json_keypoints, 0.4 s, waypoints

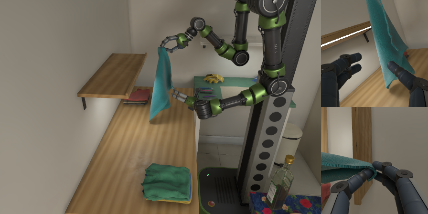R 506 -114 500, 92 33 -21, 19 7 98, 0, tips 0 -10 146, 12 4 147, -12 4 147. L 412 59 280, 75 -65 8, -54 -68 -50, 48, tips 0 33 145, 12 -32 146, -12 -32 146. Base. Camera 398 1243 891, 8 -86 -51, -100 -9 -1
{"right": {"points": [395.5, -152.7, 524.5, 504.2, -114.2, 490.0, 508.1, -112.9, 509.6], "thumb": [0.0, -9.8, 145.8], "index": [11.5, 4.4, 147.0], "middle": [-11.5, 3.6, 147.3]}, "left": {"points": [322.1, 137.4, 270.6, 394.1, 35.8, 262.7, 430.7, 81.9, 296.9], "thumb": [0.0, 33.1, 145.3], "index": [11.5, -32.1, 146.3], "middle": [-11.5, -32.2, 146.3]}, "base": [0.0, 0.0, 0.000]}

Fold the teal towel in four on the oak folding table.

{"right": {"points": [395.2, -152.8, 524.7, 503.9, -114.3, 490.2, 507.8, -112.9, 509.8], "thumb": [0.0, 16.0, 130.8], "index": [11.5, -15.9, 136.5], "middle": [-11.5, -16.9, 135.6]}, "left": {"points": [304.4, 104.0, 245.7, 382.3, 6.9, 253.4, 419.4, 62.0, 269.5], "thumb": [0.0, 33.0, 145.3], "index": [11.5, -32.8, 146.0], "middle": [-11.5, -32.1, 146.4]}}
